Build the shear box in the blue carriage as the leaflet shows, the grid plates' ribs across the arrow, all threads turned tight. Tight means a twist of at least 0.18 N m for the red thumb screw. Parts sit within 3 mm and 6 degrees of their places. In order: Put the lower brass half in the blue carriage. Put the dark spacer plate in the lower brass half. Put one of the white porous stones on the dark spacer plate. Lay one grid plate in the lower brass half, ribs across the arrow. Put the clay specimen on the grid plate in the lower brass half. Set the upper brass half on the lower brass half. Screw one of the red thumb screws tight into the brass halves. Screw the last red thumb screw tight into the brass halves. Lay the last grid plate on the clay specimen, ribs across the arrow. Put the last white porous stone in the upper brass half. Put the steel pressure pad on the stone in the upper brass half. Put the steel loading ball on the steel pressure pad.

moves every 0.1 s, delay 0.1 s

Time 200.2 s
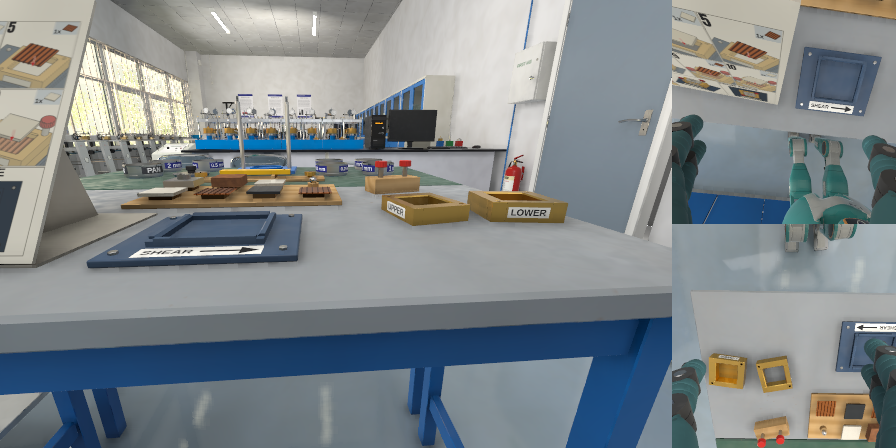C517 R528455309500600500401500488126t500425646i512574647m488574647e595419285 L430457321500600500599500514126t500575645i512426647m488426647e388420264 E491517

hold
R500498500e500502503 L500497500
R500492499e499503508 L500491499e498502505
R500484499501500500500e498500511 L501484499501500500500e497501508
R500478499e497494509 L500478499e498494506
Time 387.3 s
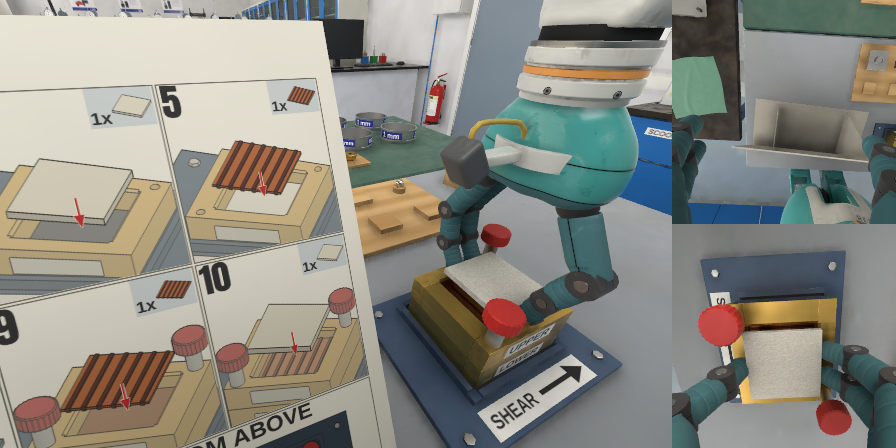C533 R532545295500600500461500592055t500464645i512536646m488536646e602461299 L408458296500600500591500541126t500575645i512426647m488426647e391431231 E475533

R500503500t500508499i500494499m500494499
Rt500503500i500498500m500498500
R500500500t500499500i500501500m500501500
Rt500498500i500503500m500503500
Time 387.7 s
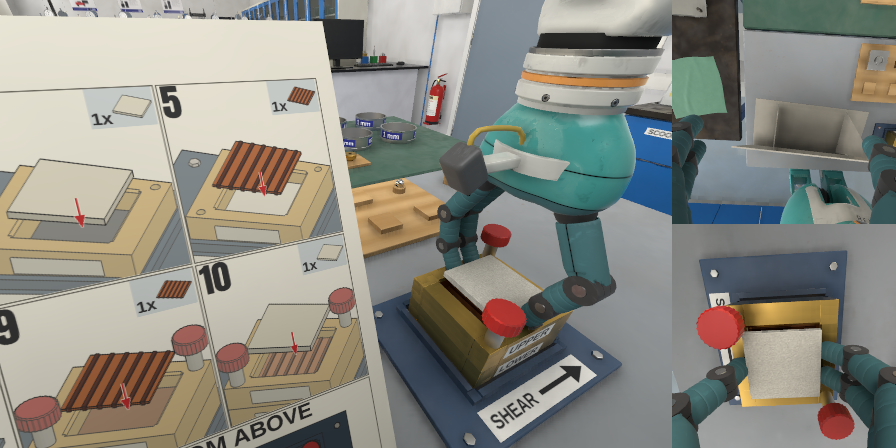C533 R532545294500600500461500592056t500463645i512536646m488536646e602461300 L408458296500600500591500541126t500575645i512426647m488426647e391431231 E475533

Rt500497500i500504500m500504500
Rt500497500i500504500m500504500
hold
hold
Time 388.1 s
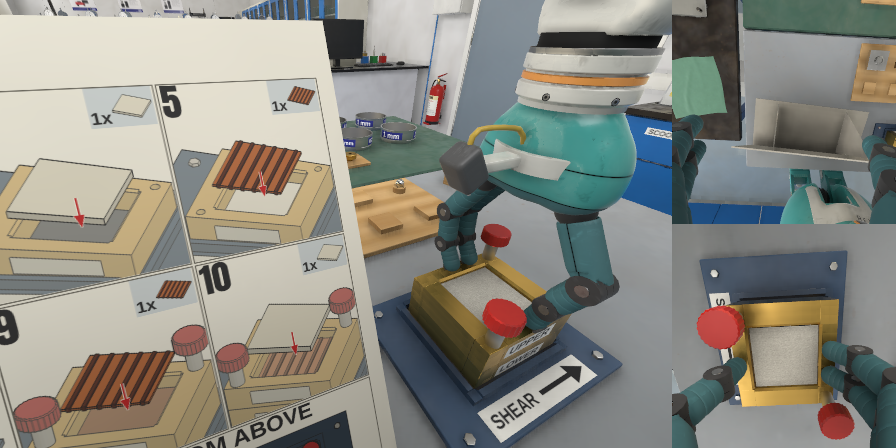C533 R532545294500600500461500592063t500459645i512540646m488540646e602461300 L408458296500600500591500541126t500575645i512426647m488426647e391431231 E475533

R500497500
R500494501i500501500
R497494506t500499500
R495496510
R493499514
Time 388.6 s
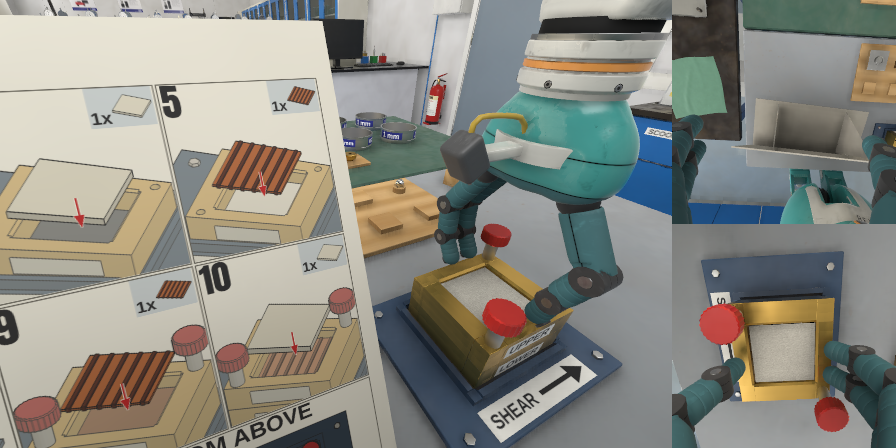C533 R532544296500600500461500592065t500459645i512541646m488540646e602460300 L408458296500600500591500541126t500575645i512426647m488426647e391431231 E475533

R493501515
R495502511
R498503505
R499503502
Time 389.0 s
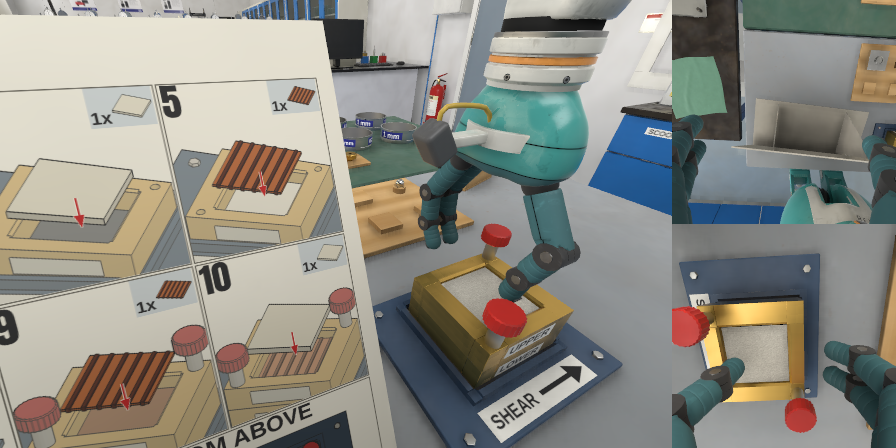C533 R529544301500600500461500592065t500458645i512541646m488540646e600461301 L408458296500600500591500541126t500575645i512426647m488426647e391431231 E475533

hold
R500500500
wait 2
R500502500
R500503500
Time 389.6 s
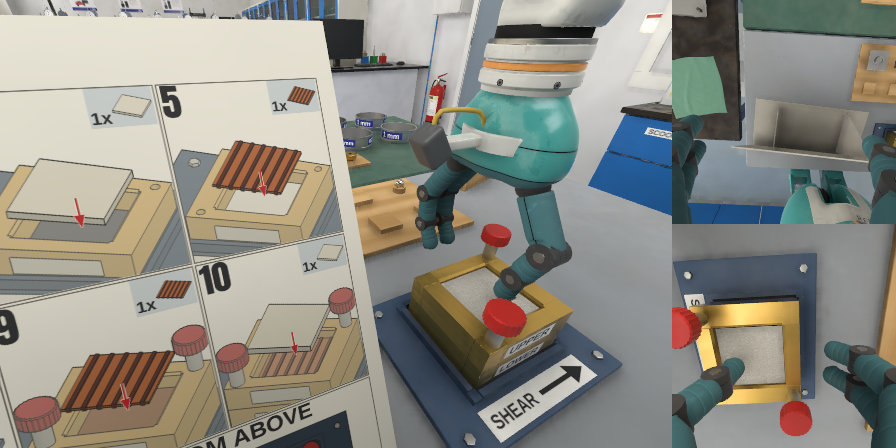C533 R529544302500600500461500592065t500458645i512541646m488540646e600461301 L408458296500600500591500541126t500575645i512426647m488426647e391431231 E475533

R500504500
R500504500
R500504500
R500504500
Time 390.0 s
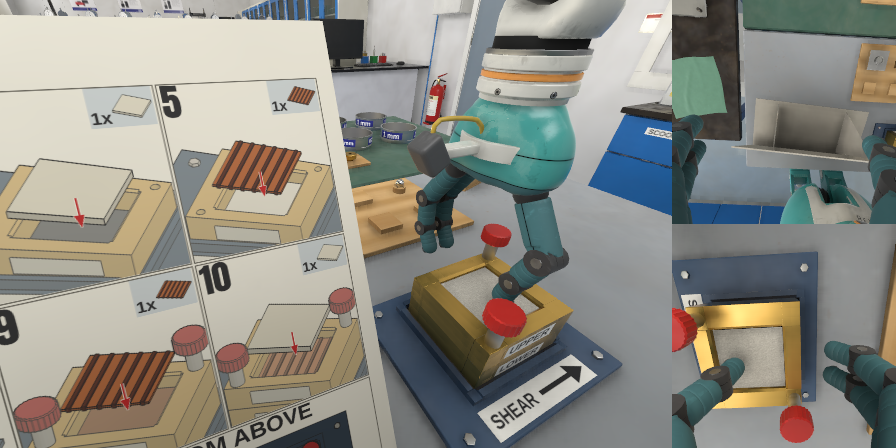C533 R529546302500600500461500592065t500458645i512541646m488540646e599462301 L408458296500600500591500541126t500575645i512426647m488426647e391431231 E475533

hold
hold
hold
hold
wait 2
